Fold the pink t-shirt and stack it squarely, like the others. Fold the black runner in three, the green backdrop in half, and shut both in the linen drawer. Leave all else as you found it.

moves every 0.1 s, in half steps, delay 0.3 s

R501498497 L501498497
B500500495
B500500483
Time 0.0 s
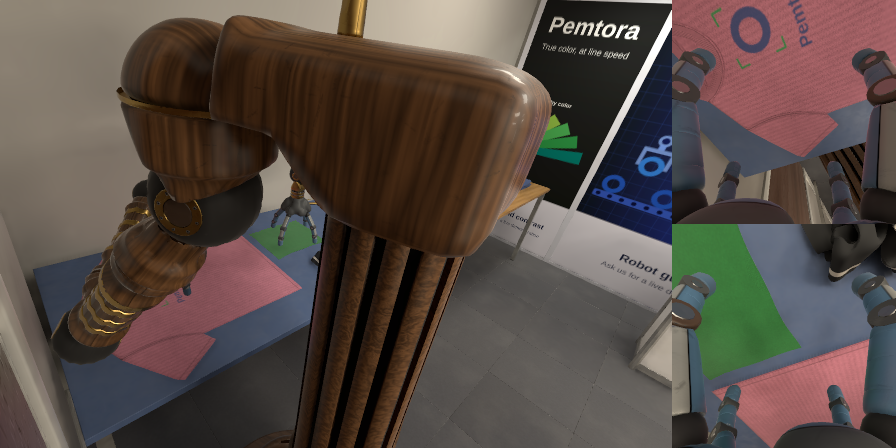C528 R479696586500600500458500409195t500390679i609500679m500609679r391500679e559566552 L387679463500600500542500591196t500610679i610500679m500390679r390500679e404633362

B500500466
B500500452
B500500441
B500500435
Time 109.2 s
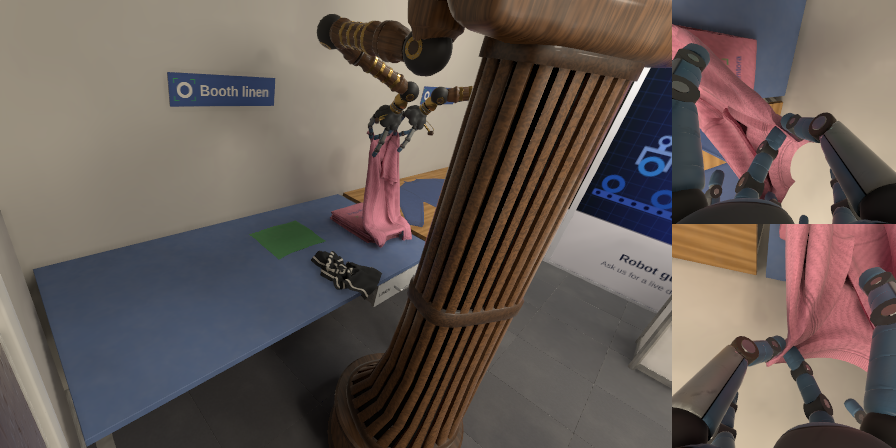C528 R594594698453578541412462472000t500490680i616500677m502509679r385500677e723511638 L558594662466582545406473478000t500508679i616500677m497489678r384500677e496493591

R477528519 L477530519
R477526519501502502500 L477528519503500501500
R476528517 L476528517
R480528520503500501500 L477528519
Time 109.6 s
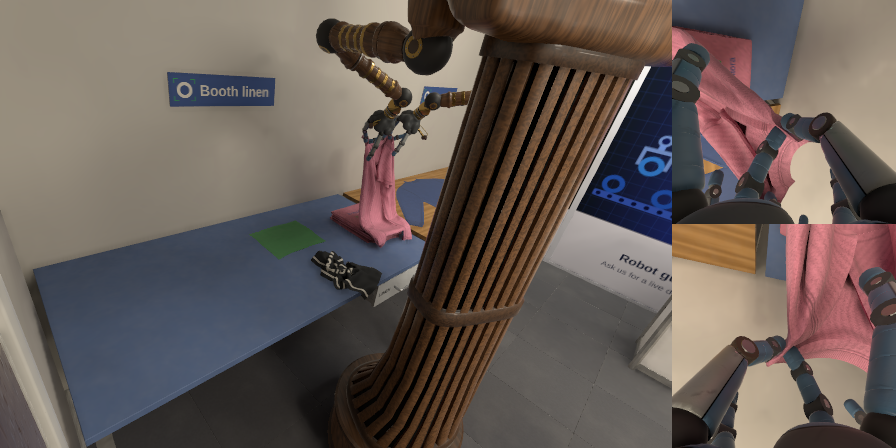C528 R589601704453578542412462471000t500490680i616500677m502509679r385500677e716516640 L553601667466582545406473478000t500508679i616500677m497489678r384500677e495496591

R477528519 L479528518
R477528519 L477528519
R477526519e457516509 L477528519e508518504
R479528518503502501500e460518506 L477528519503500501500
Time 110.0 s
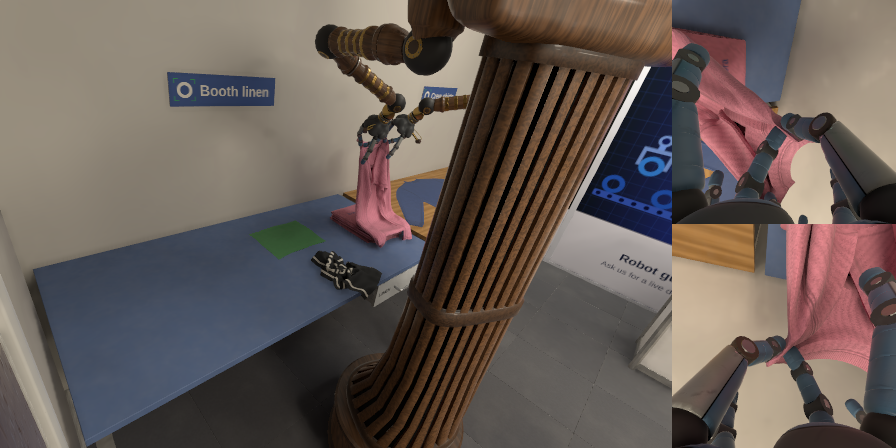C528 R584607709452577542412461471000t500490680i616500677m502509679r385500677e710521641 L548608673465582546407473477000t500508679i616500677m497489678r384500677e495501590

R479528518e457520505 L479528518
R483526517e459518504 L480526516
R483520512e462512505 L483522512
R488516508 L486514509
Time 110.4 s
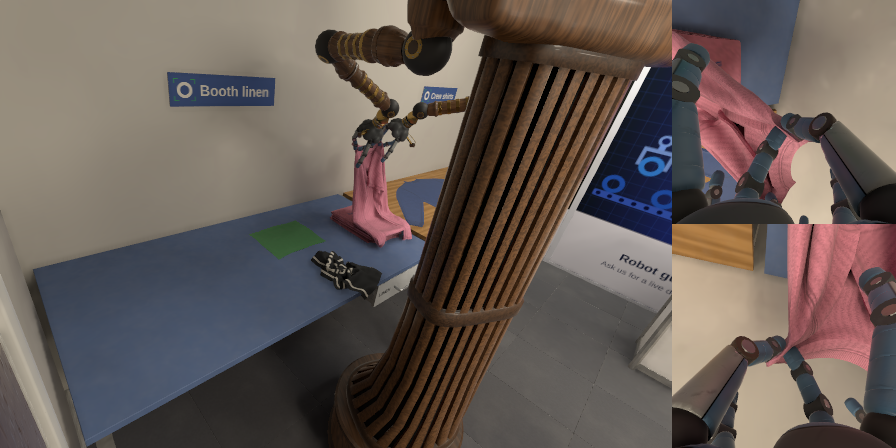C528 R578615714452576543413461471000t500490680i616500677m502509679r385500677e701526642 L543615678464581546407472477000t500508679i616500677m497489678r384500677e496505591

R491508503 L491508505
R496502499 L496504501
hold
R501498496
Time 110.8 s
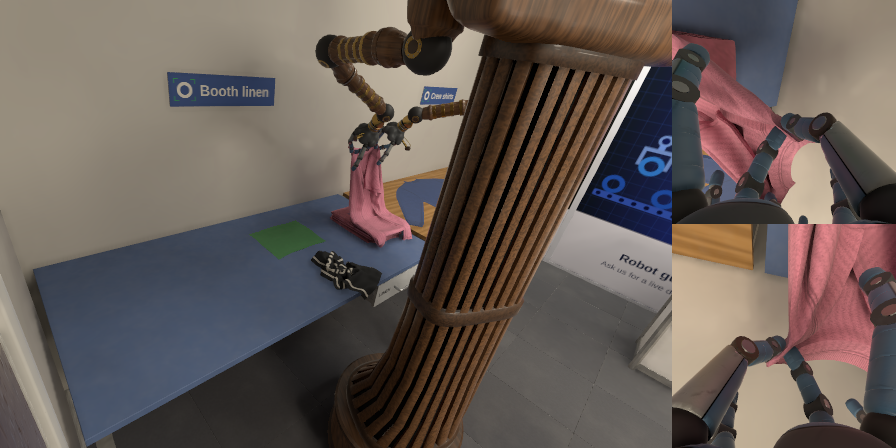C528 R575620718452576543413461471000t500490680i616500677m503509679r385500677e696527643 L539620682464581546407472477000t500508679i616500677m497489678r384500677e496508591

hold
hold
hold
R501498497
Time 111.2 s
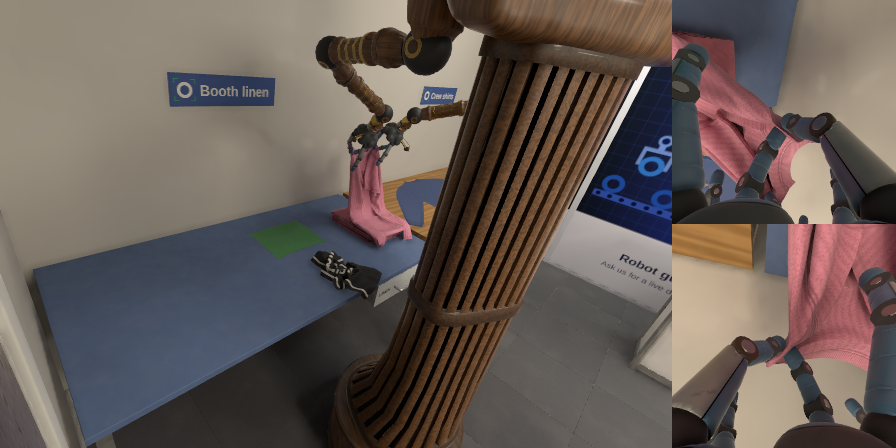C528 R575620718452576543413461471000t500490680i616500677m503509679r385500677e696528643 L539620682465581547407472477000t500508679i616500677m497489678r384500677e496508591

R503498497 L501498497
hold
hold
hold
hold
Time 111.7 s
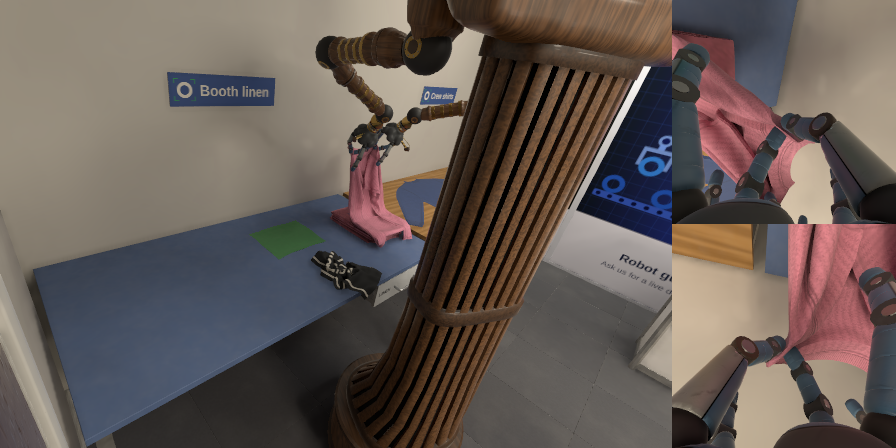C528 R575620718452576543413461471000t500490680i616500677m502509679r385500677e696528643 L539620682465581547407472477000t500508679i616500677m497489678r384500677e497508591

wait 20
R496498501 L496498501501500502500
R491500505503500501500 L493500505503500501500
R487502511503500503500 L487502511503500503500
R484502514503500503500 L482502515503500503500
R479502518503500503500 L480502520503502503500
R476504521506500504500 L476504521506500504500
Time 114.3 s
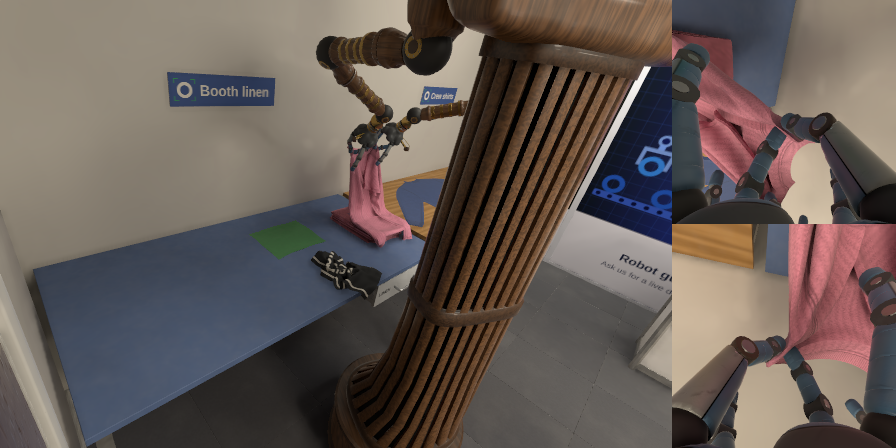C528 R574620719451576544413461471000t500490680i616500677m502509679r385500677e695528643 L539621683464580547407472477000t500508679i616500677m497489678r384500677e497509591

R474504522506500504500 L476504523506500504500
R476504521506500504500 L476504523506500504500
R476502521506502504500 L476504521e513508508
R476504521506502504500 L476504521503500503500
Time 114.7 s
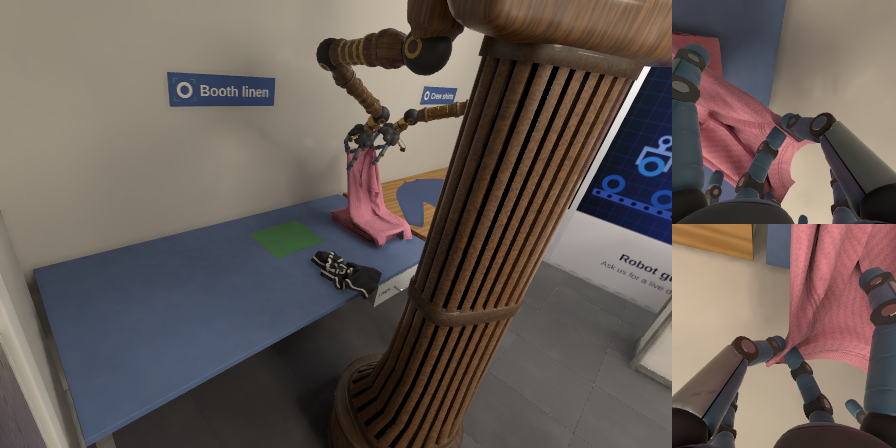C528 R570622724449573545414459470000t500490680i616500677m502509679r385500677e690530643 L534622688462578549408470476000t500508679i616500677m497489678r384500677e498510591

R478504521506500504500 L476504523506500504500
R478504521504500505500 L476506521506500504500
R479502518504500505500 L478502521506500504500
R482502515505500502500 L481500518
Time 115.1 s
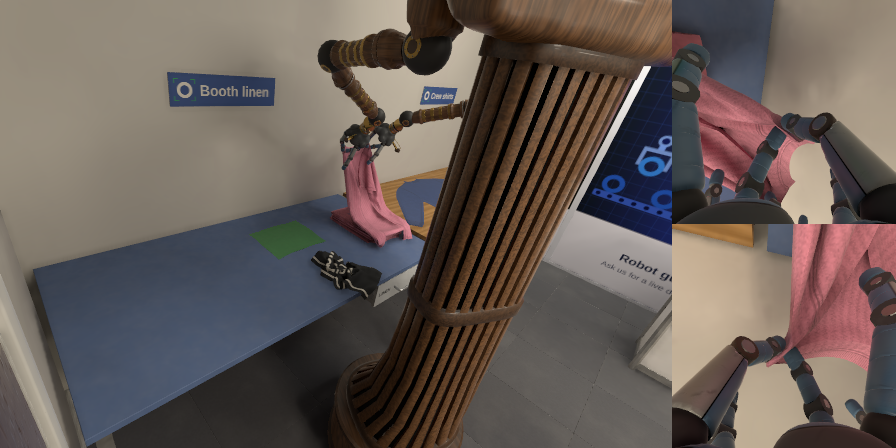C528 R564623730447570548415458469000t500490680i616500677m502509679r385500677e683533643 L529623694460576552408468475000t500508679i616500677m497489678r384500677e499511592

R487500511e461498499 L487500511503502503500
R491498505503502501500e467496501 L491500505
L496500501
R501498496
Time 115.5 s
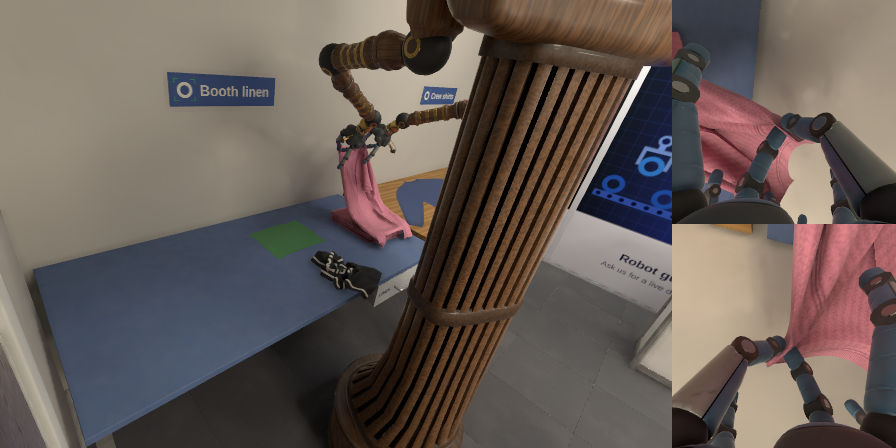C528 R559625736445567550416456467000t500490680i616500677m502509679r385500677e675534643 L523624700458573554409466474000t500508679i616500677m497489678r384500677e500514592

R502498495
hold
hold
hold
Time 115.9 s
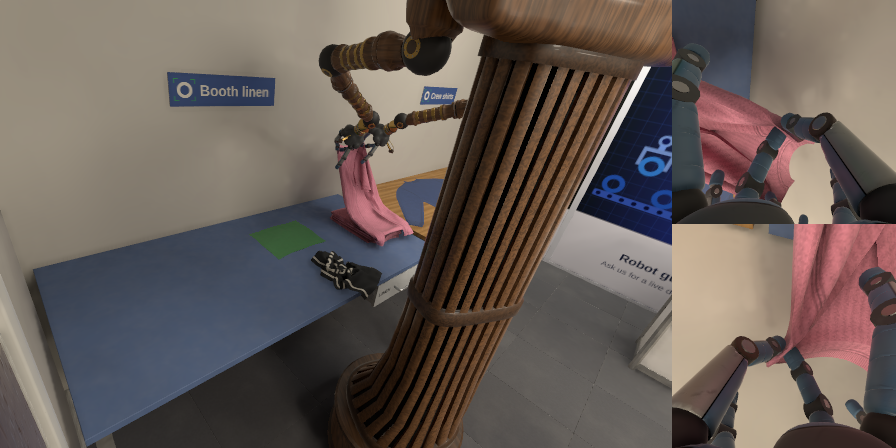C528 R558624737445566551416456467000t500490680i616500677m502509679r385500677e673534643 L522625701457572555410466475000t500508679i616500677m497489678r384500677e500515592

R501498491
R503498490
hold
hold
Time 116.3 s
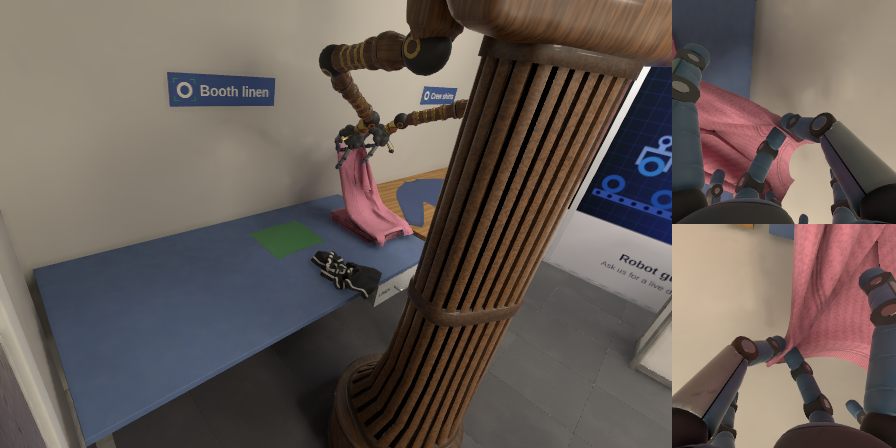C528 R558624737445566551416456467000t500490680i616500677m502509679r385500677e673534643 L522625701457572555410466475000t500508679i616500677m497489678r384500677e500515592

hold
R500498494
hold
hold
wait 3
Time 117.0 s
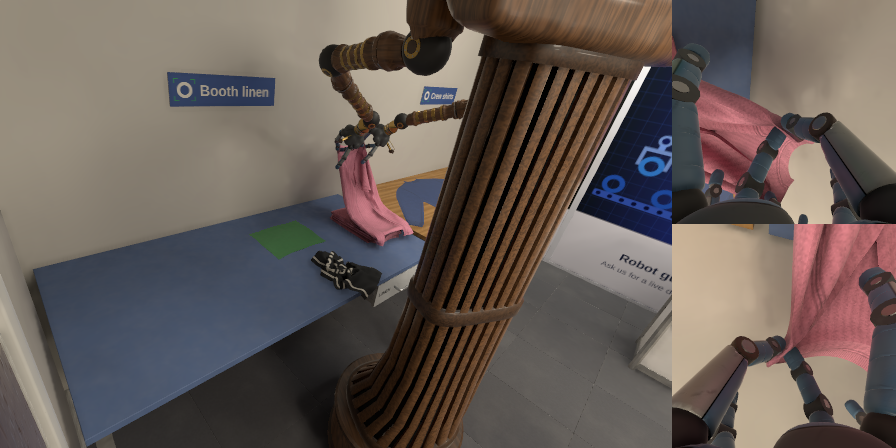C528 R558624737445566551416456467000t500490680i616500677m502509679r385500677e674535643 L522625701457572555409466475000t500508679i616500677m497489678r384500677e500515592

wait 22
R499498496 L499498498
R497498499501500502500 L496498501
R494498502503500501500 L492498507503500501500
R491500505503500501500 L491498510503500503500
R488500508503500503500 L487500511503500503500
R486498509503500503500 L487500511503500503500
R487498507503500503500 L487498511503500503500e515508507
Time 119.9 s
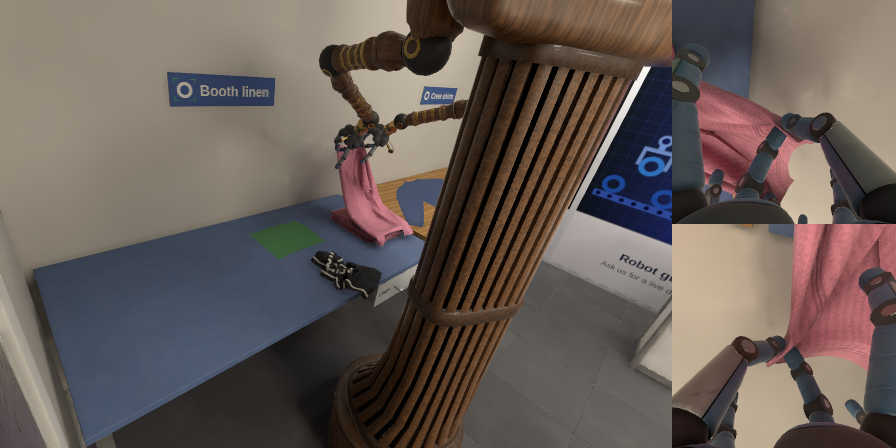C528 R558625738445566551417456467000t500490680i616500677m502509679r385500677e672535643 L521625702457571555410466474000t500508679i616500677m497489678r384500677e501515592

R491496505503502503500 L489496510503500503500e515506507
R494498502 L492498507e515508507
R497498499503500501500 L494500502503500501500
hold
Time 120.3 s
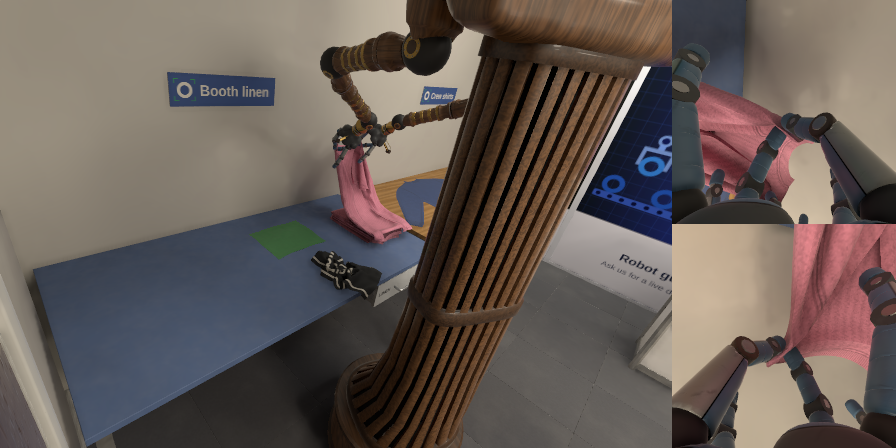C528 R554625742443564552418455466000t500490680i616500677m502509679r385500677e667535642 L519625705456569557410464474000t500508679i616500677m497489678r384500677e502516593

R499498490
hold
hold
hold
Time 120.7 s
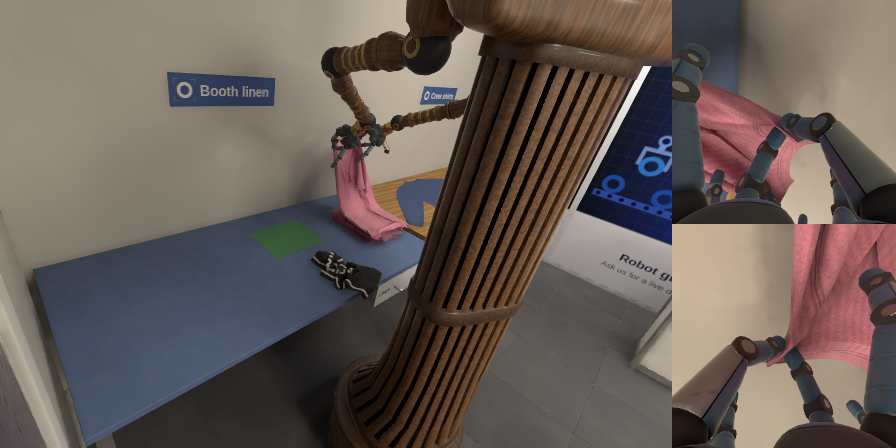C528 R553625744442562553418454465000t500490680i616500677m502509679r385500677e665536642 L517625707455568558411464473000t500508679i616500677m497489678r384500677e503516593

hold
R504496488 L501496497
R505496485 L503496497
hold
R502496489
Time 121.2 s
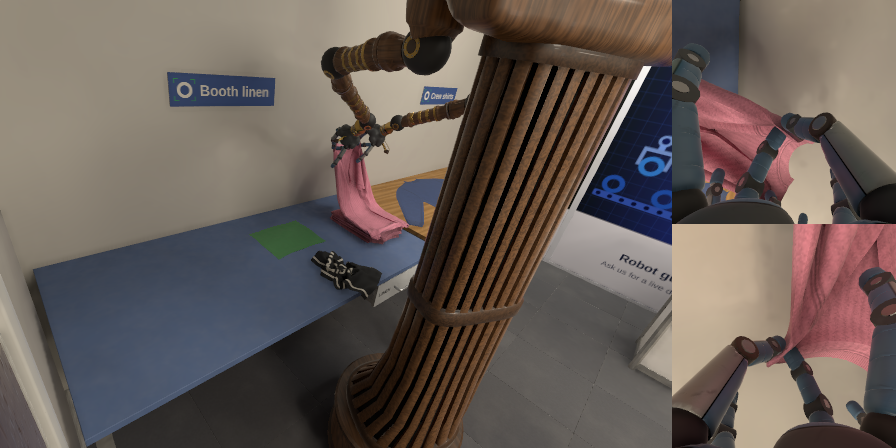C528 R553625743442562553418454465000t500490680i616500677m502509679r385500677e664536642 L517625707455568558411464473000t500508679i616500677m497489678r384500677e503516593

hold
hold
hold
hold
R501498491
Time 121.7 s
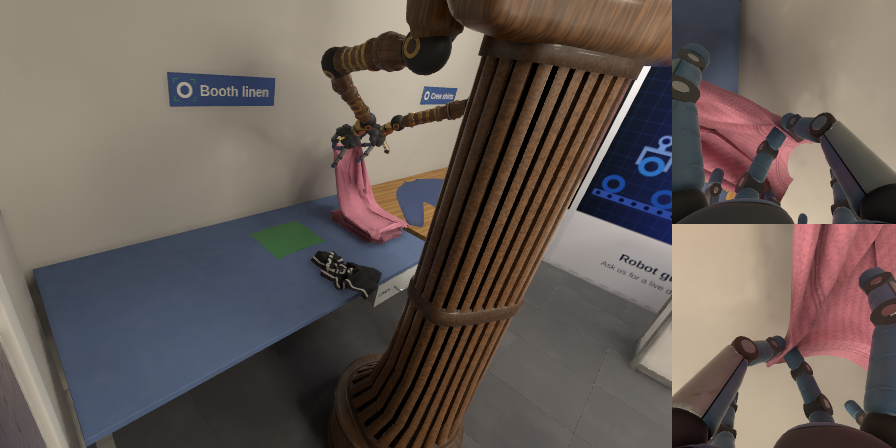C528 R553625743442562553418454465000t500490680i616500677m502509679r385500677e665536642 L517625707455568558411464473000t500508679i616500677m497489678r384500677e503516593

R503506490e483506500 L501506496e510518505
R502522489e483522500 L501524496e510534505
R500538489e480536499 L501540497e512548504
R501546491e478542497 L499546498e512554504
R502540493e482538498 L499540498e510550505
R501536491e485538499 L501536497e510548505
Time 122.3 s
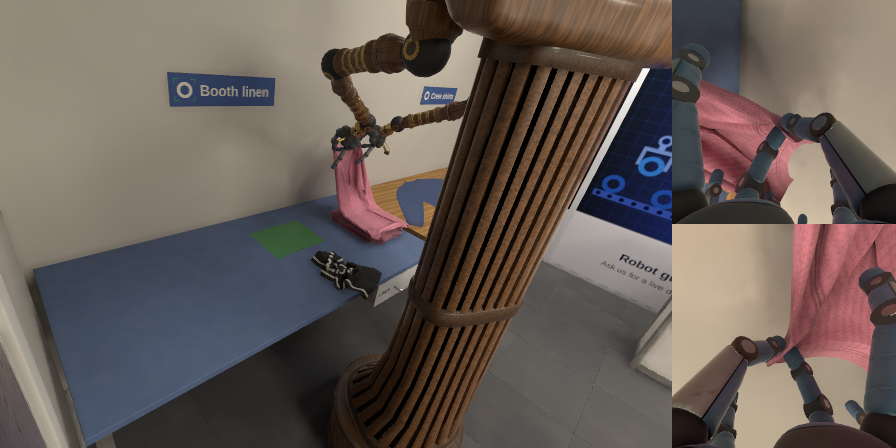C528 R553628743442562553418454465000t500490680i616500677m502509679r385500677e665538641 L517628706455568558411464473000t500508679i616500677m497489678r384500677e503519593

R503534490e485540499 L501536496e510548505
R503534490e487538498 L501534496e510546503
R503526490e490534501 L501526496e506540504
R502512489e492520503 L501512497e506528504
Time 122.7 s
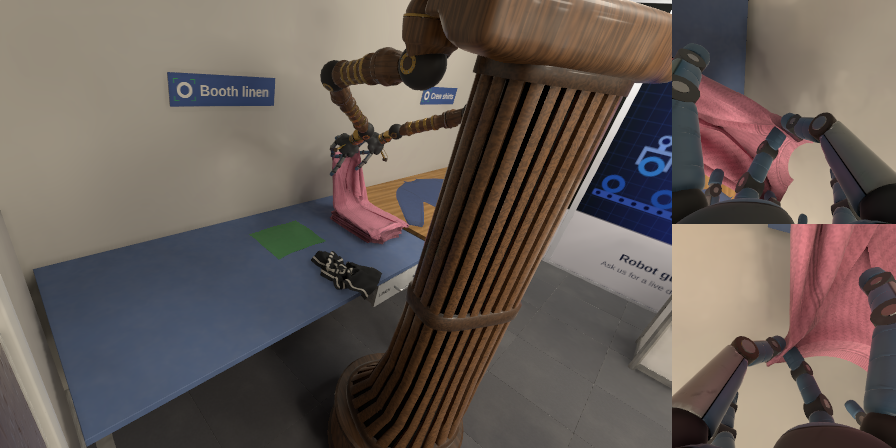C528 R553639743442562553418454465000t500490680i616500677m502509679r385500677e664550641 L517639707455568558411464473000t500508679i616500677m497489678r384500677e503531593

Re490506501
hold
hold
L501500496
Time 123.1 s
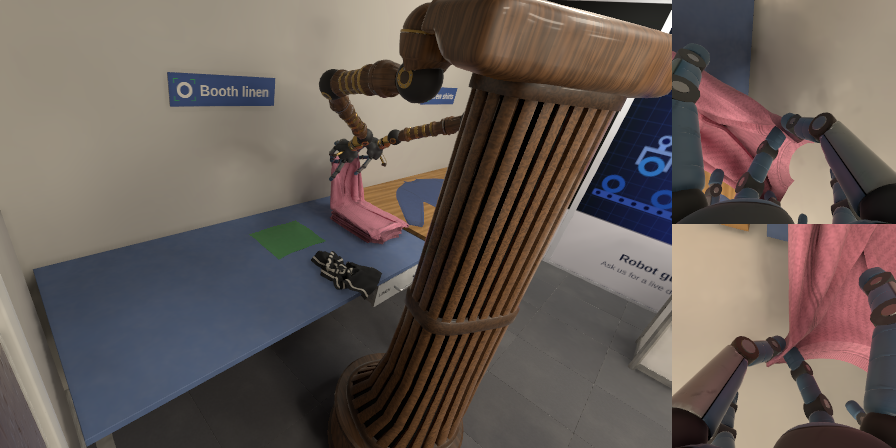C528 R553644743442562553418454465000t500490680i616500677m502509679r385500677e665554642 L517644707455568558411464473000t500508679i616500677m497489678r384500677e503535593

hold
hold
R507498485 L506498492
R513498478 L514498485501500502500
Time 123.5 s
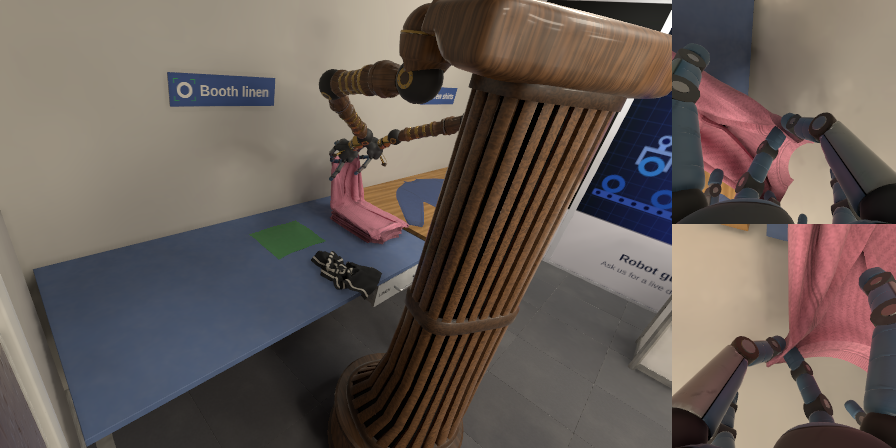C528 R553644743442562553418454465000t500490680i616500677m502509679r385500677e665554642 L517644707455568558411464473000t500508679i616500677m497489678r384500677e503535593

R521500471503500503500 L519498476503498503500
R525500463 L525498470504498505500
R532502459504500505500 L531500463504500505500
R532500459504500505500 L535500462504500505500e510508503
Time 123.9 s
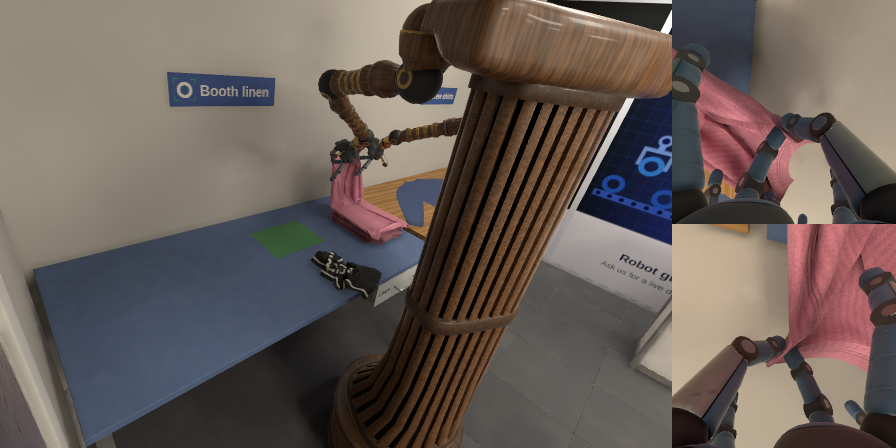C528 R555644741442562554418454465000t500490680i616500677m502509679r385500677e668556641 L519644705454567558411463473000t500509679i616500677m497489678r384500677e503535593

R533504456504500505500 L533502461504500505500e513508506
R532504459506500504500 L533502461504500505500e513510506
R531504461506500506500 L531504461506500504500e510514503
R529504462505498507500 L530504464506498504500e515516505
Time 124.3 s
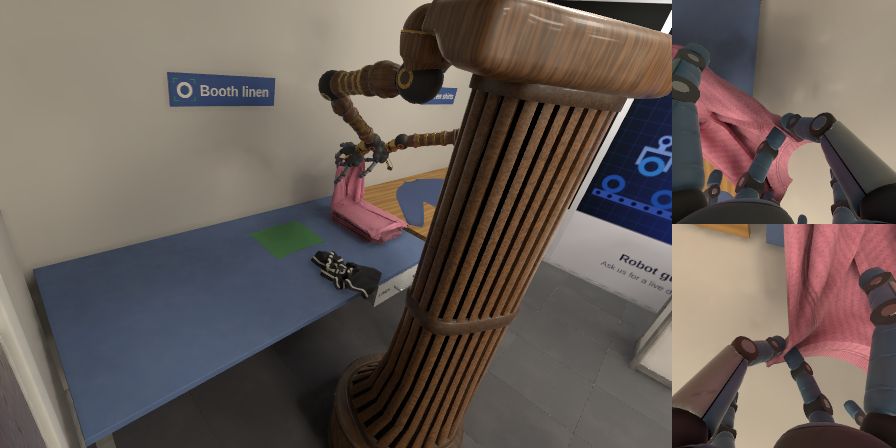C528 R561644733441558555420453463000t500490680i616500677m502509679r385500677e682565637 L526644697452564560412461471000t500509679i616500677m497489678r384500677e502536593

R529504462504498505500 L530504464504498505500
R530504464506500504500 L531504463504500505500
R530504464506500504500 L530504464504500505500
R528504465504500505500 L528506465505500507500
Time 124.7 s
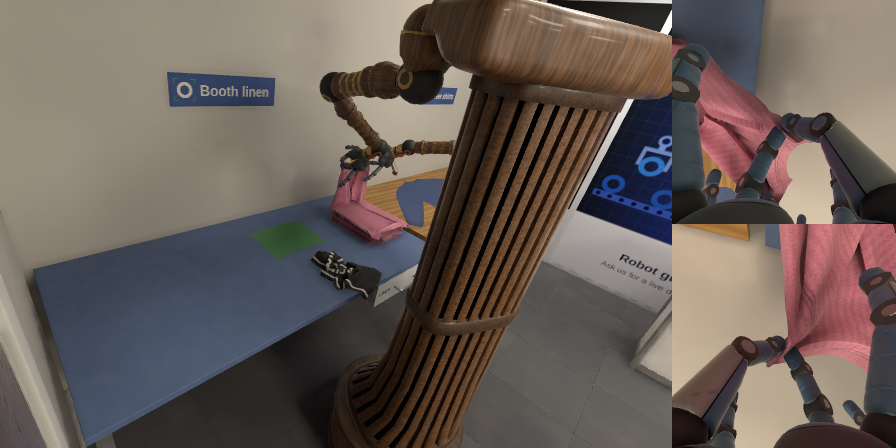C528 R569645724438554557422451461000t500490680i616500677m502510679r385500677e697577628 L533645689450560562414459469000t500509679i616500677m497489678r384500677e504538593

R528508466505500507500 L528508466506500506500
R526512467507500508500 L526512467507498508500
R526516467509500507500 L526516467509498507500e523540500
R525520468509500507500 L529520468509500507500e518554491
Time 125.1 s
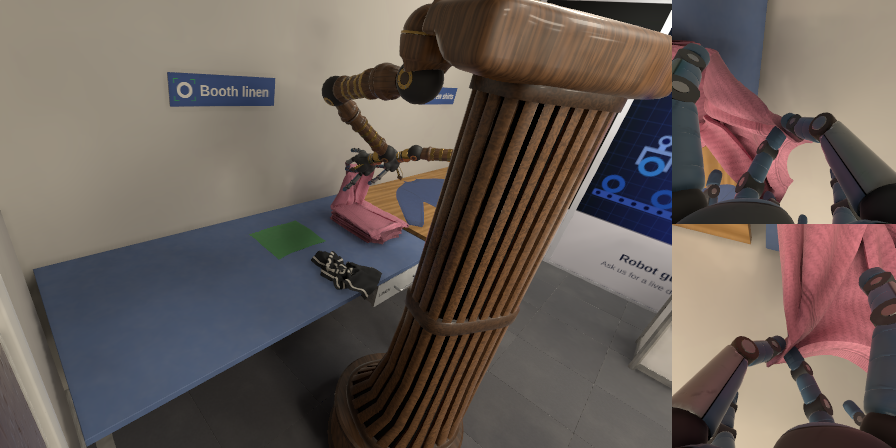C528 R576646717436549559424450459000t500490680i616500677m502510679r385500677e705586618 L540646682448555565415457468000t500509679i616500677m497489678r384500677e507542594

R525524468507500508500 L526524467507500508500e520554491
R525528468507500508500 L525528468507500508500e528546496
R525530470509500507500 L523530470509500507500e534540500
R523534470509500507500 L523534470509500507500e539540501
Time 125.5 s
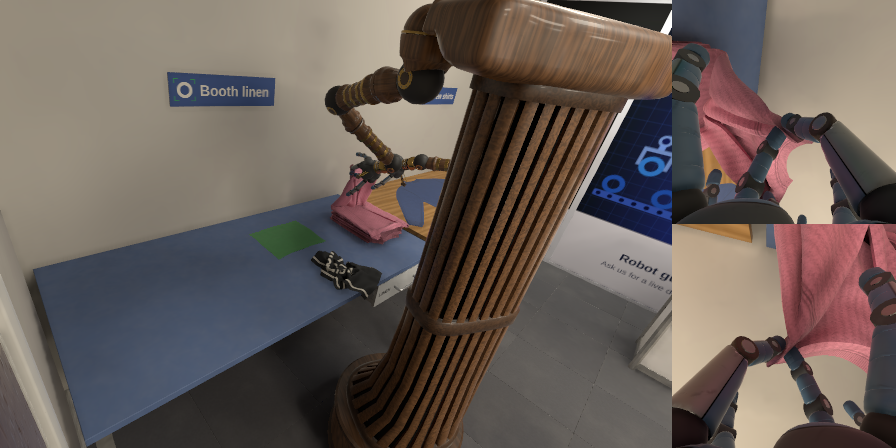C528 R581650711434542562426448456000t500490680i616500677m502510679r385500677e710596606 L546650675444549567418454465000t500509679i616500677m497489678r384500677e511551593

R523536470507500508500 L523538470509500507500
R521538471507500508500 L524538472507500508500
R520536474506500506500 L520536474506500506500
R515530478506500504500 L517530477506500506500
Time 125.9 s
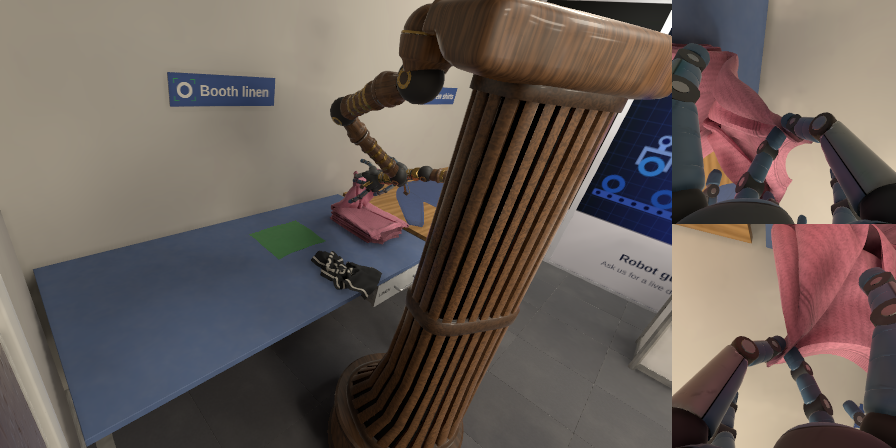C528 R586656706432535564429447453000t500490680i616500677m502510679r385500677e711603596 L550657670442542570420452463000t500509679i616500677m497490678r384500677e516558593

R511524483506500504500 L511524483
R509516488 L507516489503500503500
R504506492 L502506493
L500502494
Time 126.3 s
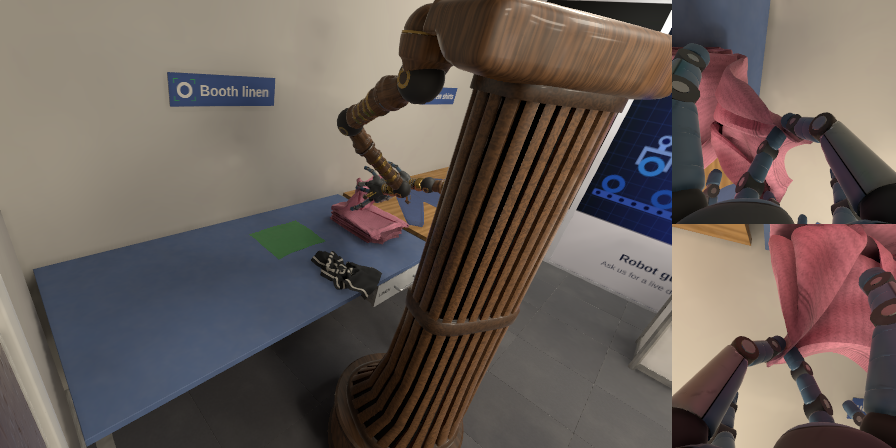C528 R591664701430529566431446451000t500490680i616500677m502510680r385500677e710610585 L555664665440536572423450460000t500509679i616500677m497490678r384500677e524567592

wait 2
R499498496
hold
R497498499
R497498503 L497498499
hold
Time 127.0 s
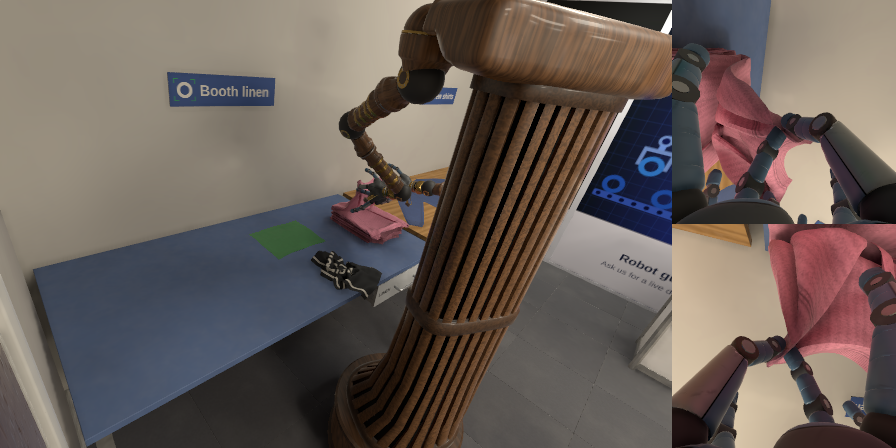C528 R591666700430528566432446450000t500490680i616500677m502510680r385500677e709611582 L555666664440534572423450460000t500509679i616500677m497490678r384500677e526569591

R497498499
hold
R499498496
hold
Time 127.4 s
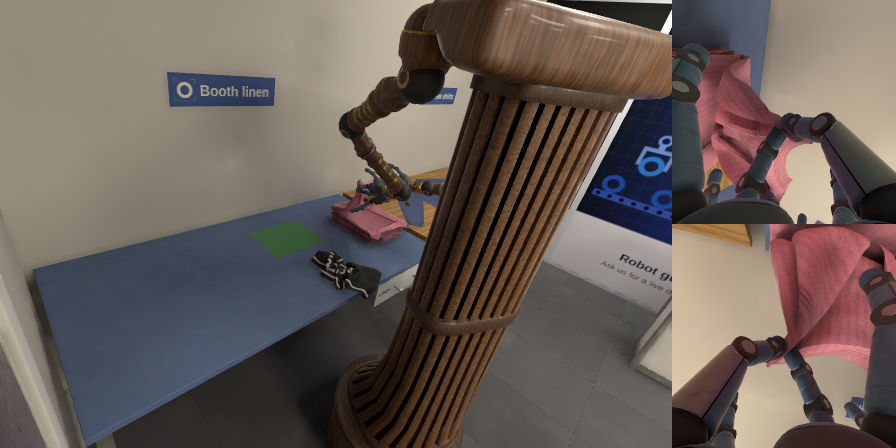C528 R591666701430528566432446450000t500490680i616500677m502510680r385500677e709611583 L555666665440535572423450460000t500509679i616500677m497490678r384500677e526569591

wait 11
Rt500513490i495500501m498480487
Ri485500505m498493495
Ri481500506
Ri480500506m498492495
Ri480500504m498489493
Ri480500503
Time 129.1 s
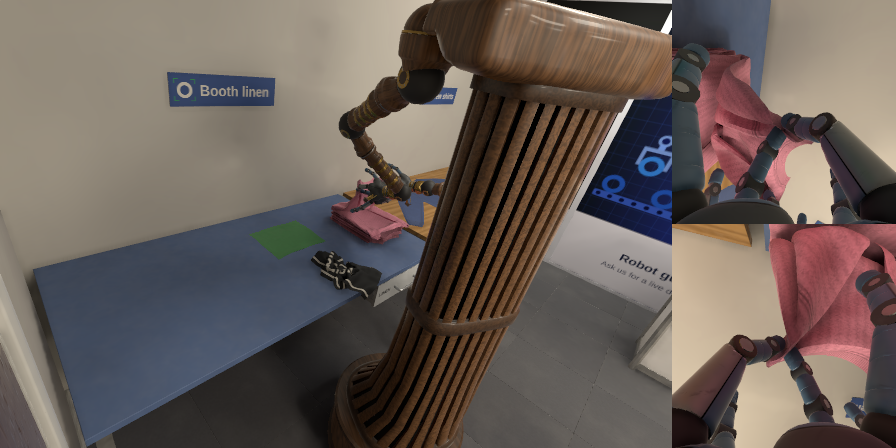C528 R591666701430528566432446450002t500490679i607500679m502511679r385500677e709611583 L555666665440535572423450460000t500509679i616500677m497490678r384500677e526569591

Ri480500502
Ri480500501m498487492
Ri484500500
Ri488500499
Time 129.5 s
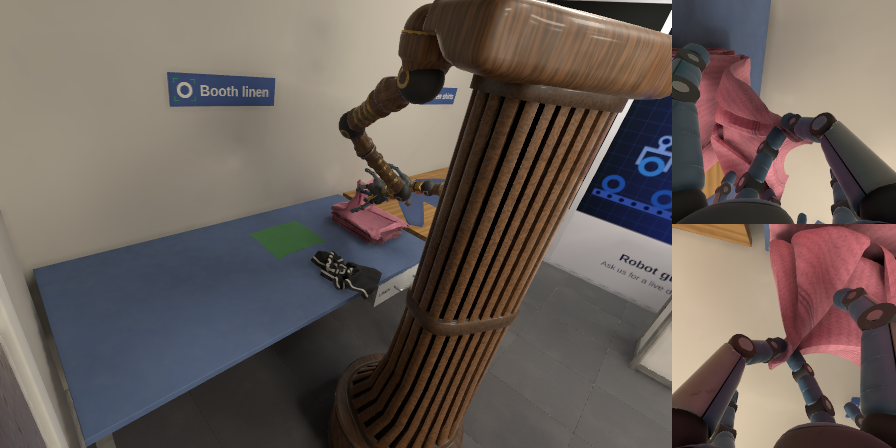C528 R591666701430528566432446450002t500491677i583500685m502512679r385500677e709611583 L555666665440535572423450460000t500509679i616500677m497490678r384500677e526569591

Ri491500498m498486491
Ri493500498
Ri494500498 L499500496
R502502493503500501500i494500497m498485491 L500502494
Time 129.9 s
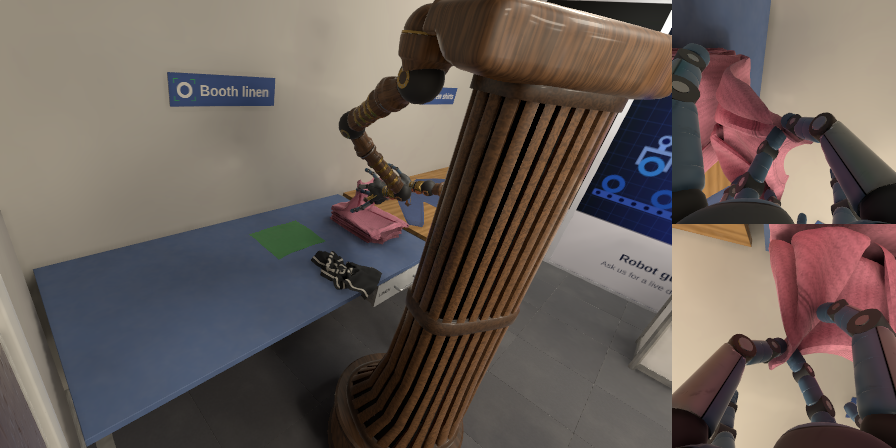C528 R591666701430528566432446450002t500492677i565500685m502513679r385500677e709611583 L555666665440535572423450460000t500509679i616500677m497490678r384500677e526569591

R505506490503500503500i494500497 L503506490503500501500
R508512487503500503500i494500497 L508512487506500504500
R513516483506500504500i496500498 L513516483506500504500e521534486
R516520479506500506500 L518520479506500506500e519544476
